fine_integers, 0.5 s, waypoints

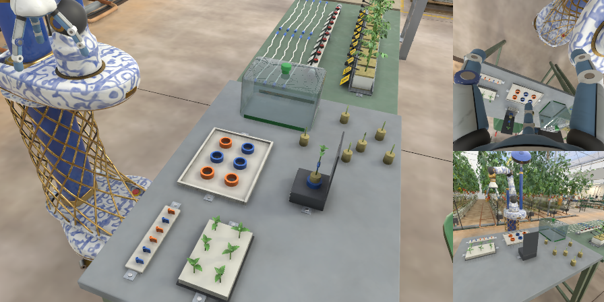R 257 -252 339, 0 0 -100, 0 100 0, 142, tips 0 -82 147, 71 41 147, -71 41 147. Base. Camera 969 -789 719, -32 69 -65, 90 44 3
25720,-25204,33947,4,31402,8,14210,0,-8182,14668,7071,4079,14674,-7069,4080,14674,0,0,0

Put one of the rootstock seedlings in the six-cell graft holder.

25801,-25171,34005,1,31416,3,14210,0,-8180,14669,7069,4077,14675,-7068,4079,14675,6920,305,0
